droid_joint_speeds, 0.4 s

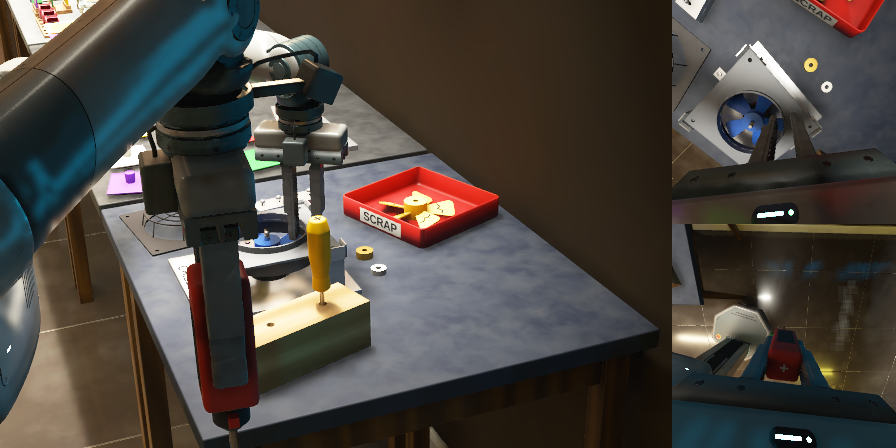R joints 150 63 -111 126 -50 102 -128, 367 -332 357, 0 0 -100, 17 -99 0, 42. L joints 90 81 -89 124 90 -91 117, 442 449 83, 0 0 -100, 96 -28 0, 24. Torso joints 603. Base. Camera 422 -1021 777, 4 91 -42, 100 -6 -3

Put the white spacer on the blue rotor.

[0.00, 0.00, 0.00, 0.00, 0.00, 0.00, 0.00, 0.75, 0.08, -0.22, 0.11, -0.34, 0.10, -0.17, -0.12, 0.68, 0.000, 0.000, 0.000, 0.000]
